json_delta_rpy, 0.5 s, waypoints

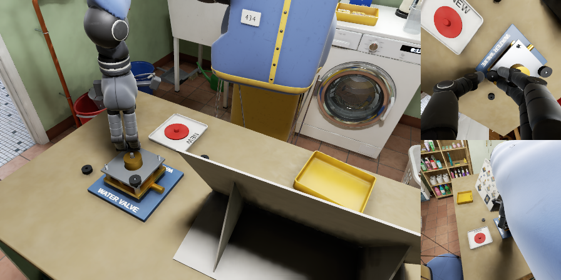R 673 -195 100, 0 0 -100, 87 49 0, 26, tips 0 -25 177, 15 23 178, -15 23 178. Camera 1090 161 552, -71 -25 -66, -36 93 3

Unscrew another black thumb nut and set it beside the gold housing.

{"arm": {"position": {"x": 0.5, "y": 0.6, "z": -5.1}, "rotation": {"roll": 0.1, "pitch": 0.1, "yaw": 0.0}, "grip": 0.00, "thumb": {"thumb_x": 0.0, "thumb_y": 10.2, "thumb_z": 0.0}, "index": {"index_x": 0.0, "index_y": -9.1, "index_z": 0.9}, "middle": {"middle_x": 0.0, "middle_y": -3.6, "middle_z": -0.8}}}
